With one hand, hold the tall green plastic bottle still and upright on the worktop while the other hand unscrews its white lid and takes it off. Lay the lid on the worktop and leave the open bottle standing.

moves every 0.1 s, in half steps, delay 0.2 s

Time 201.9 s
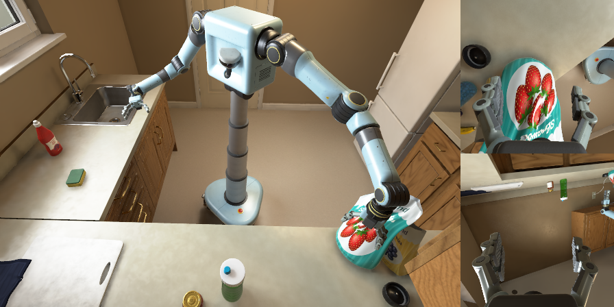C545 R373694518525507403596488524104e427660602 L618698346500600500432500573104e606617421

hold
R502492487502498493500 L489488497
R506480468504496480500 L474470492501500501500
R510466445508494464500 L456448483504500504500
R511454426513492448500 L440432476504500504500
R513448416516492440500 L431422474503502506500
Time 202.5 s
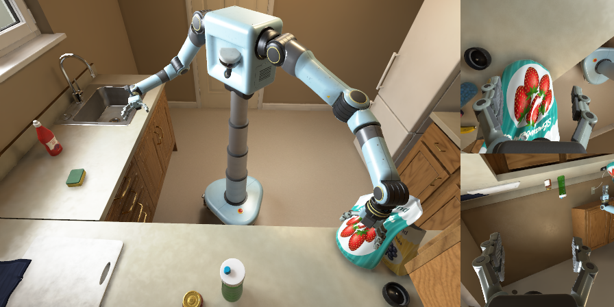C545 R374691513527506404594477525104e426661601 L614694345499600500432499573104e606615421

R513444413517492439500 L428422474498502507500
R513444416516494437500 L428422474497504508500
R514442417518496436500 L429420475495506510500
R514444417520496436500 L426420475492506512500
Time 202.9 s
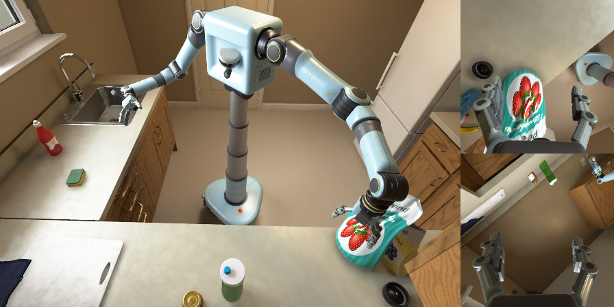C545 R377680494535503407573436525104e424663589 L599677338495600500432496574104e604611418

R516444416520496436500 L426420475491504514500
R516442416522496437500 L428420476491506516500
R514442417522496440500 L426420478489506518500
R516442419522496440500 L425420479489506518500
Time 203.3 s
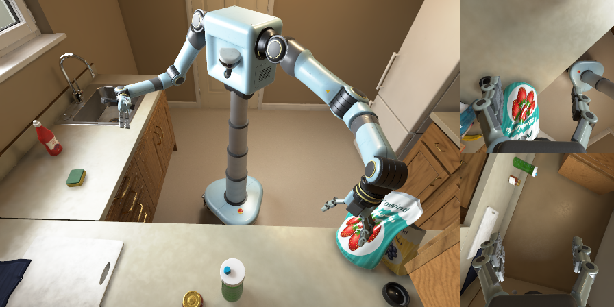C545 R380668476539499408532407515104e423664575 L583660332486599495436495577104e600609415

R517442420523496442500 L424420482488506519500
R516440419526496445500 L424418482488506522500
R517440420525496448500 L426418483488506522500
R517442420527498449500 L424416485488506522500
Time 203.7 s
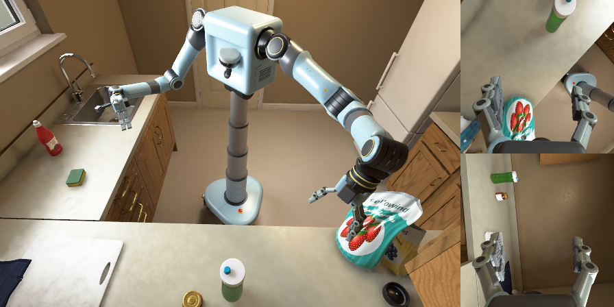C545 R384655457542497409488401498104e423663560 L567642328473595487440494580104e595609412

R517442420528498451500 L424416488488504522500
R517440420529500452500 L426416486488504522500
R517440420529502452500 L426416486488504522500
R516442419531506453500 L426416489488504519500
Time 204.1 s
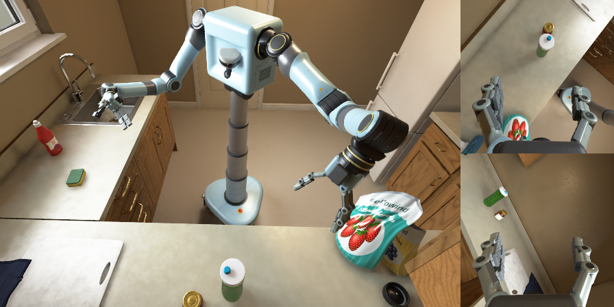C545 R388642439543499410452415478104e422657544 L550624325458589480444492583104e587608408

R516442419531508453500 L426416489488504519500
R516442419531512453500 L426416489488502516500
R514442420532516452500 L426416486486500515500
R514442420531518451500 L426418486487498512500
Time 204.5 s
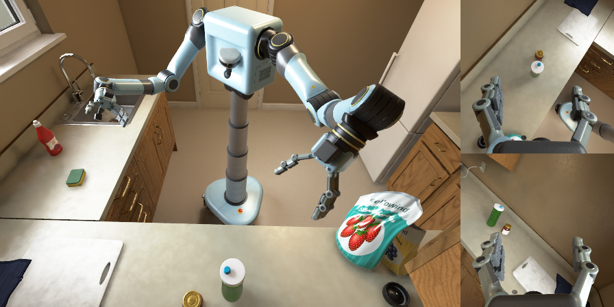C545 R391629421540505409425444464104e423649528 L534605322446580474448492585104e576606403

R515442422528522448500 L427418488487496509500
R514448431524522452500 L437428490486496505500
R510458448518518463500 L452444492489496502500
R506476471510512478500 L472466496493496501500
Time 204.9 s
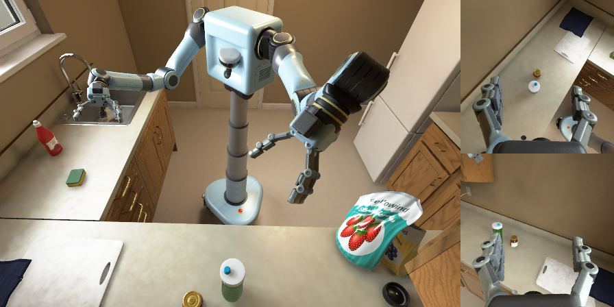C545 R395617403531512406407484467104e426638515 L518587319440573466447496585104e561599399

R502490490505508490500 L489486499
R501500501500502497500
hold
hold
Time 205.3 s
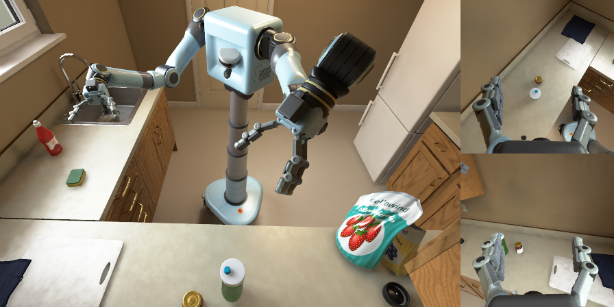C545 R396612398526514404403500474104e428633510 L513581318441571462445500584104e554595399

hold
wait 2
R501502501 L501502501
R500510500e500510500 L501508501e500512500
R500516500e500518500 L500516500e500518500
